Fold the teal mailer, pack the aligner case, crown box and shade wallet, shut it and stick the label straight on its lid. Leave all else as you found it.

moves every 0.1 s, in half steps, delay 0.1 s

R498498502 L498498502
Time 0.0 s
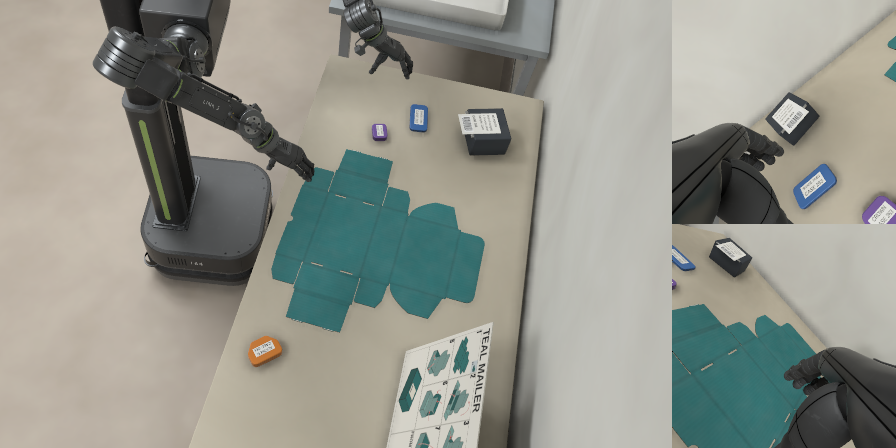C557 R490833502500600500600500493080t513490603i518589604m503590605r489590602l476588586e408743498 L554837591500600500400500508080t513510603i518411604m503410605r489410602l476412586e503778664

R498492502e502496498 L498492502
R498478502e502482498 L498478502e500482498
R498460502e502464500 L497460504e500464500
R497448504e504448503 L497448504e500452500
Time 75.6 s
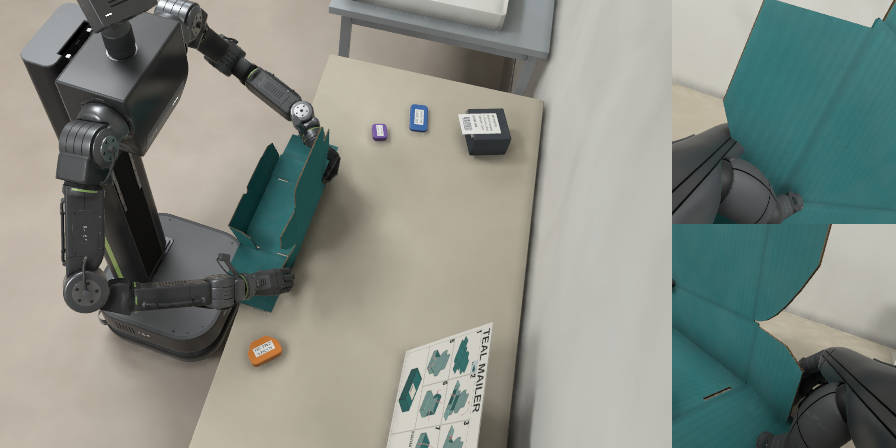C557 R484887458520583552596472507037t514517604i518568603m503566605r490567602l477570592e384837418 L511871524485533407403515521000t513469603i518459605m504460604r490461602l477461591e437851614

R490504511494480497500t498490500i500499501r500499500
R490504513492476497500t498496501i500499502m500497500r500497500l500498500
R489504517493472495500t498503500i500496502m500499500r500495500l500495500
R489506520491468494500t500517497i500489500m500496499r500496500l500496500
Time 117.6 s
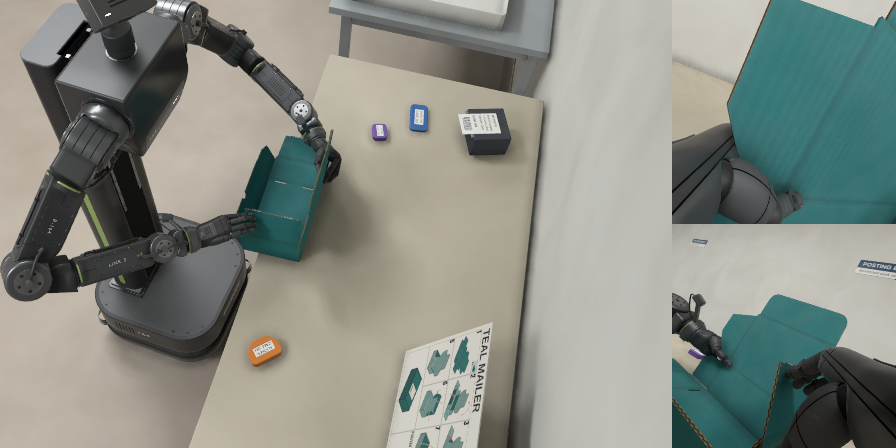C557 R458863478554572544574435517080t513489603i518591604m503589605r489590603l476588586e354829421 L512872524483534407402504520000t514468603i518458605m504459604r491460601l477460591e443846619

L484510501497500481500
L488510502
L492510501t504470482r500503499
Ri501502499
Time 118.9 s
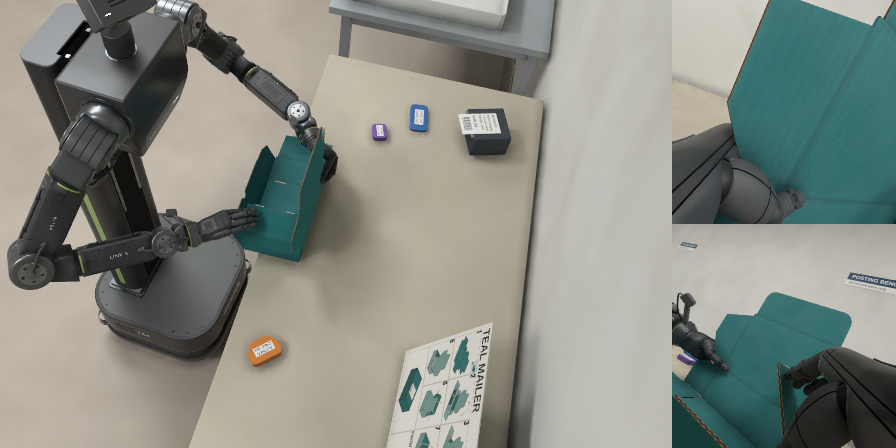C557 R460866485564565542567427512080t513489603i517589604m503590605r489590603l476588586e350839434 L510872525486533407403514519000t516468603i518458605m504459604r489460602l477460591e436850616

R509514518498504486500t500525504i500488503m500493501 Lt500470482r501505498
R509506509497504491500t501539501i500481504m500489501r500496500l500497502
R507504507497504495500t501538498i500481503m500490501
R507502505497504495500t501523498i500486501m500492500r500497500l500498501 Lr502506497
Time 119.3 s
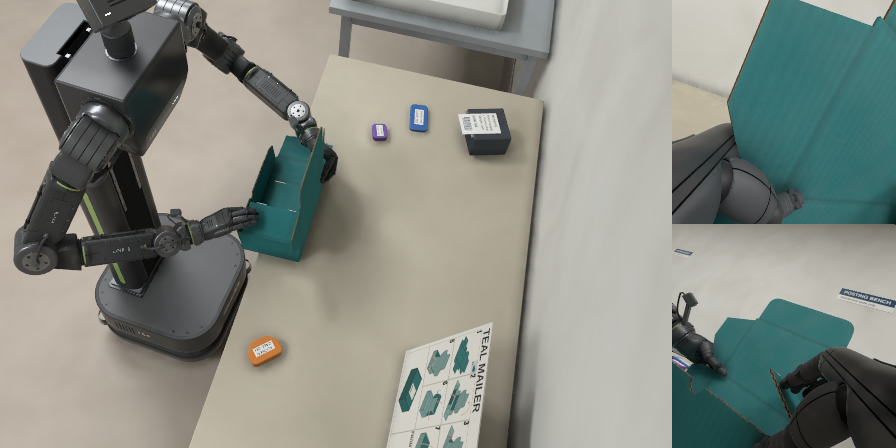C557 R461869488570559539560421511049t514517607i517575608m503581606r489584603l477584588e348846446 L510872525486533407403514519000t515468603i518458605m504459604r489460602l477460591e436850616

R507502505497502495500t500514494i500478495m500479497r500492500l500494503
R507502505497502493500t500506494i501482495m500482497r500488500l500489503
R509504507497502495500t499503498i500496499m500496500r500496500l500496501
R509504507497504495500t500495503i500513503m500514502r500507500l500505498
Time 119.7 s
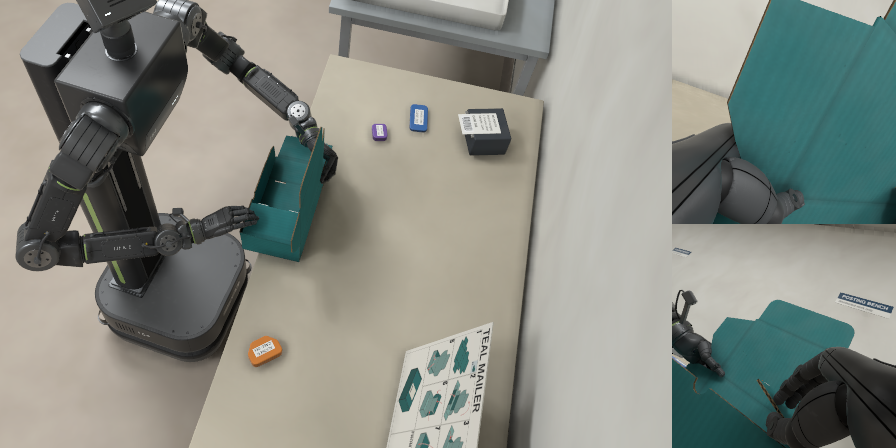C557 R462869488573558537558419512011t515535601i517556605m503561604r489574603l477575591e348848450 L510872525486533407403514519000t515468603i518458605m504459604r490461602l477460591e436850616

R507506509496504497500t500500504i500508502m500510502r500504500l500503500
R507506509494504497500t500501502i500504500m500505500r500502500l501500500
R507506509t500506501i500496499m500496500r500495500l500496502
R507506509494502499500t500503500m500497500r500497500l500499500
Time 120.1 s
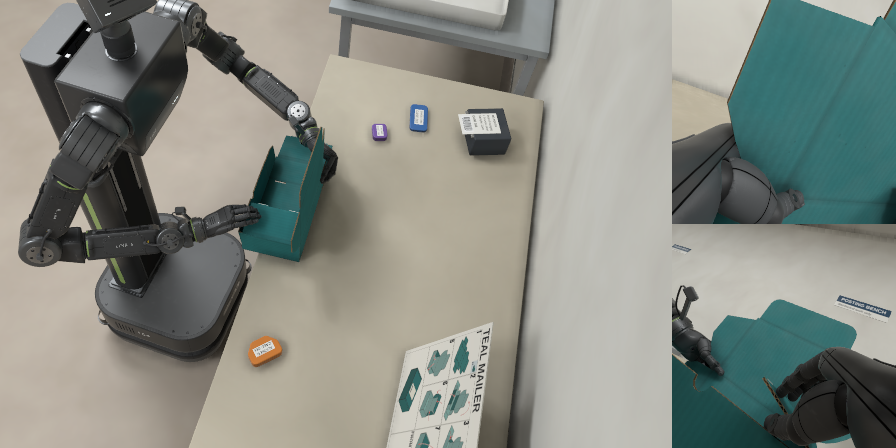C557 R463869490575557534557419512023t514534605i517567607m503572606r489579603l477578590e348849453 L510872525486533407403514519000t515468603i518458605m504459604r490461602l477460591e436850616

R507506507491502505500t500494500i500505501m500507500r500507500l499507497
R507508507488504512500t500489500i500507501m500511500r500511500l500509496 Lt499470483
R507508507485504518500t500501500i500493499m500495500r500494499l500495502
R505512509484504522500t500499501i500493500m500495500r500494499l500496502
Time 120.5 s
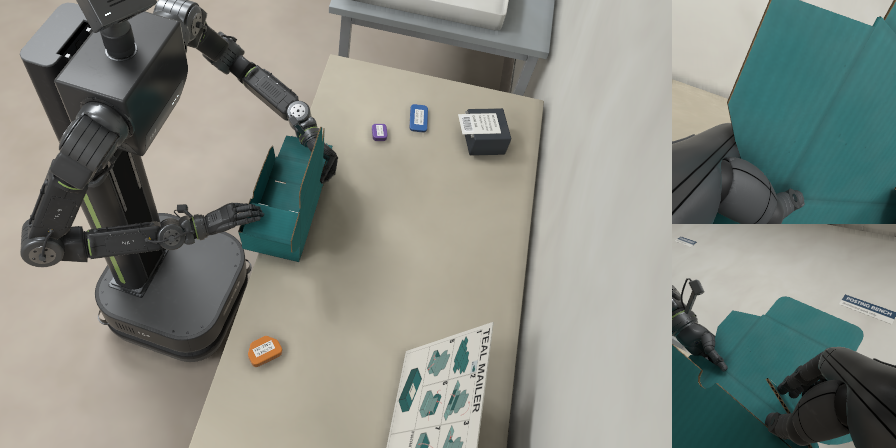C557 R464870491573561530559421515027t514535604i516572608m503578606r489585603l476584588e349850453 L510872525486533407403514519000t515468603i518458605m504459604r490460602l477460591e436850616

R505512507485504520500t501492502i501498500m500501500r500501500l500501500
Rt501488502i501504501r500507500
Rt502485502i501504500m500504500r500504500l500503499
Rt502483502i500502500m500499500r500499500l499500500
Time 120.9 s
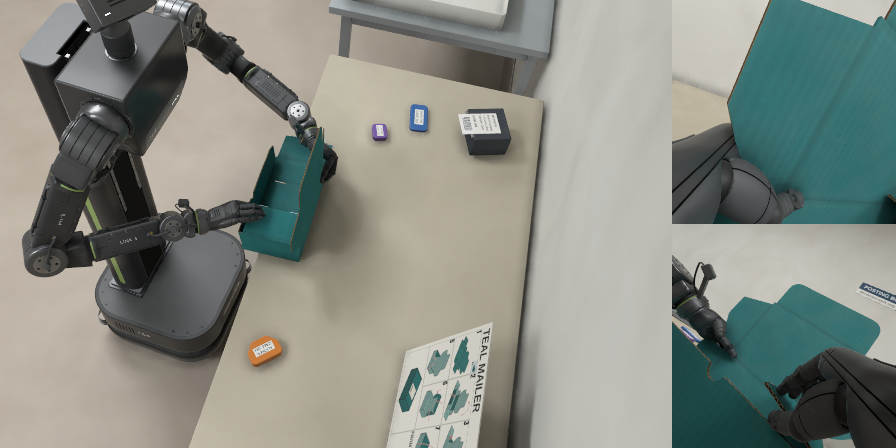C557 R464871491568570524567428520023t514538604i517571608m503577606r489583603l477582589e352849447 L510872525486533407403514519000t515468603i518458605m504459604r490461602l477460591e436850616

Rt502481503i500501500m500496500r500497500l500498501
Rt502479503i500502500m500495500r500496500l500497501
Rt502477503i500502500m500495500r500495500l501497501
Rt502475503m500496500r500495500l500497501
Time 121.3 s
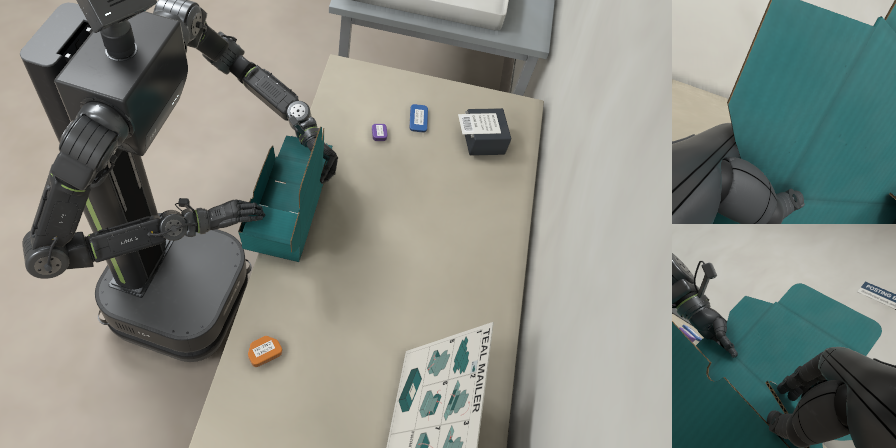C557 R465871491568570523567429520023t514537603i517572608m503573606r489579603l477580590e353849445 L510872525486533407403514519000t515468603i518458605m504459604r490461602l477460591e436850616

Rt502474503m500496500r500495500l500497501
Rt503473504m500496500r500496500l500496502
Rt503471503i500499500r500496500l500496501
Rt503470503m500496499r500496500l500496501
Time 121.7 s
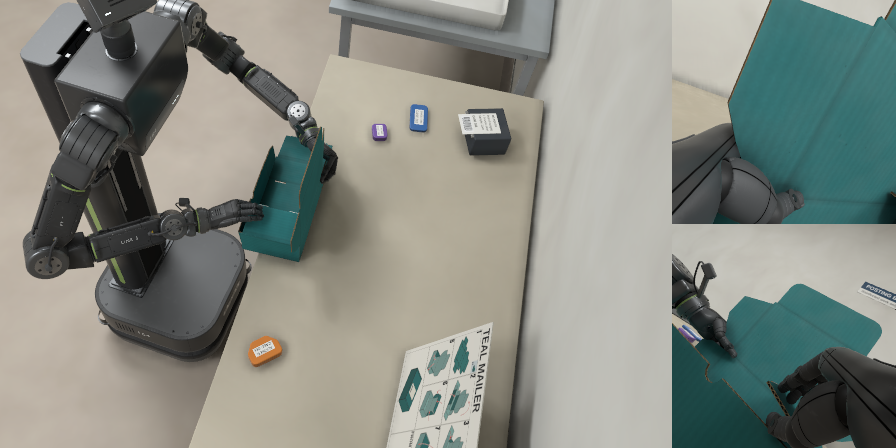C557 R465870491568570523567429520024t515535603i517573608m503569607r489574603l477576591e353849445 L510872525486533407403514519000t515468603i518458605m504459604r490461602l477460591e436850616

Rt503469503i500499500r500495500l500496500
Rt503468502i500499500m500496499r500495500l500496500
Rt503467502l500498500 Lt498471483i498520489r501507496
Rt503466502i500499500l500498500
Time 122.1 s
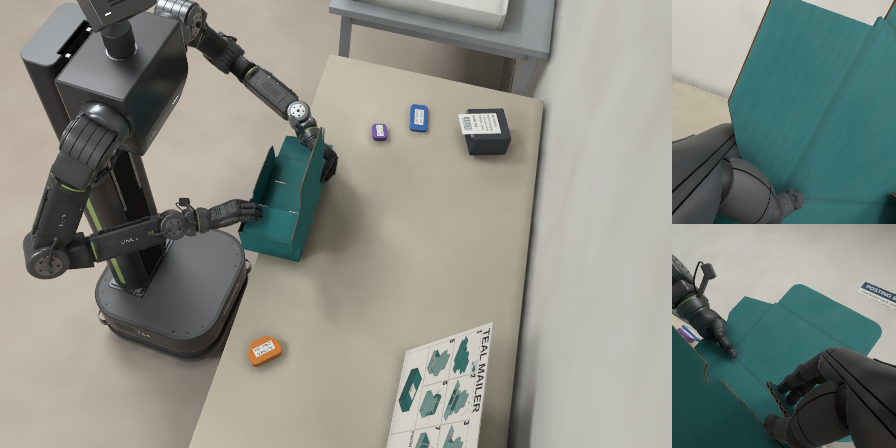C557 R465870492568570523567429520024t515533603i517572608m503567606r489568603l477570592e353849445 L510871525486533407403514519000t515468603i518458605m504459604r490461602l477460591e436850616

Rt503465502m500497500
Ri500499500 Lm501508495r503508496
Rl500499500 Lt503470482r503505498
hold
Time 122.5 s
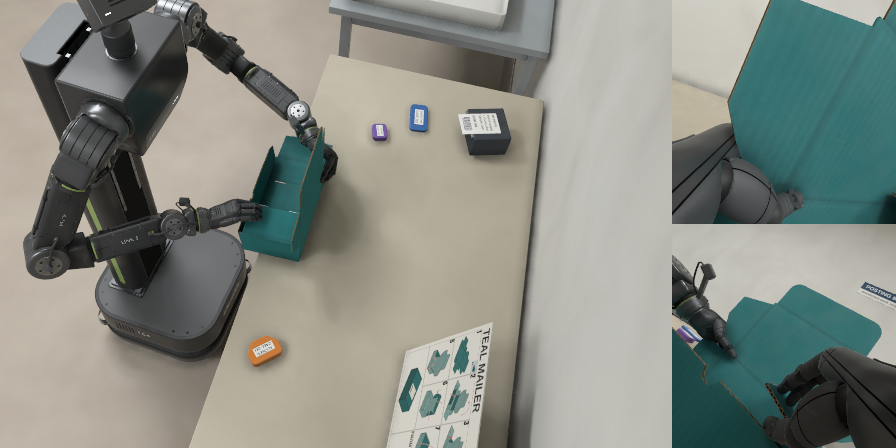C557 R465870492568570523567429520025t515531604i517571608m503566606r489567603l477569592e353849445 L510871525486533407403514519000t515468603i518458605m502459604r489461602l477460591e436850616

Ri500501500
Rt503467501
hold
Ri500499500
Ri500497500
Rt503467500i500496500
Rm500499500
